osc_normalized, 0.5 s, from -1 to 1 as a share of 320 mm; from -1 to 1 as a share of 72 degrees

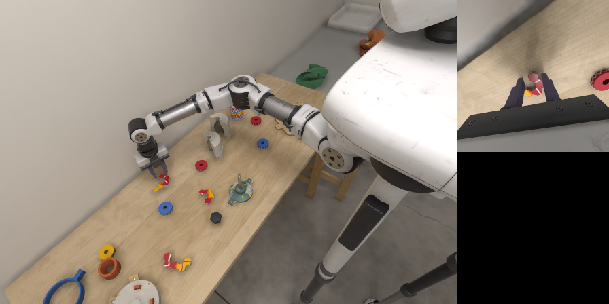R 763 324 898, -1 1 -100, -17 -99 -1, 35. Base. Camera 107 476 1662, 52 -40 -75, -68 -72 -9

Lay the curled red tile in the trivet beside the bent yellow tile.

[0.002, -0.002, -0.034, 0.000, 0.000, 0.007, 0.36, 0.000, 0.000, 0.000]
